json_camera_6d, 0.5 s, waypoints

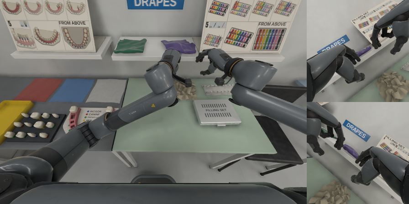R 222 -166 517, -21 7 98, -21 -98 2, 42, tips 17 18 123, 26 76 124, 6 76 125, -13 40 66. L 101 -163 516, 27 5 96, -18 98 0, 42, tips 17 -17 123, 26 -76 125, 6 -76 125, -13 -40 67. Base. Head 0 52. Camera 1421, 0 -62 -79
{"right": {"position": [0.222, -0.166, 0.517], "rotation": [-0.954, 0.205, -0.217, -0.214, -0.977, 0.020], "gripper": 0.042, "thumb": [0.017, 0.018, 0.123], "index": [0.026, 0.076, 0.124], "middle": [0.006, 0.076, 0.125], "ring": [-0.013, 0.040, 0.066]}, "left": {"position": [0.101, -0.163, 0.516], "rotation": [0.947, 0.176, -0.271, -0.183, 0.983, -0.003], "gripper": 0.042, "thumb": [0.017, -0.017, 0.123], "index": [0.026, -0.076, 0.125], "middle": [0.006, -0.076, 0.125], "ring": [-0.013, -0.040, 0.067]}, "base": [0.000, 0.000, 0.000], "head": [0.001, 0.909]}

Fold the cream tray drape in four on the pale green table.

{"right": {"position": [0.248, -0.117, 0.582], "rotation": [-0.905, 0.332, -0.265, -0.387, -0.901, 0.195], "gripper": 0.042, "thumb": [0.017, 0.017, 0.123], "index": [0.026, 0.076, 0.124], "middle": [0.006, 0.076, 0.125], "ring": [-0.013, 0.041, 0.066]}, "left": {"position": [0.107, -0.109, 0.578], "rotation": [0.919, 0.274, -0.282, -0.335, 0.921, -0.200], "gripper": 0.042, "thumb": [0.017, -0.017, 0.123], "index": [0.026, -0.076, 0.124], "middle": [0.006, -0.076, 0.125], "ring": [-0.013, -0.040, 0.067]}, "base": [0.000, 0.000, 0.000], "head": [0.001, 0.909]}
